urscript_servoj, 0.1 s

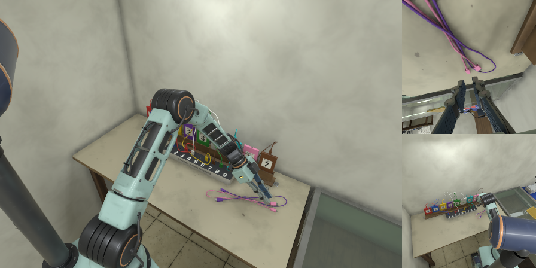R joints -21 50 -18 97 -52 41 -55, 602 -122 67, 21 -68 -70, 96 29 0, 19. Torso joints 346. Base. Camera -33 -328 865, 57 53 -62, 70 -71 3
servoj([-0.3666, 0.8774, -0.3172, 1.6932, -0.9122, 0.7096, -0.9516])
rq_move(220)
set_torso([0.346])
set_base([0.000, 0.000, 0.0000])

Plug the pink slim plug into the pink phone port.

servoj([-0.3669, 0.8828, -0.3197, 1.6940, -0.9156, 0.6994, -0.9413])
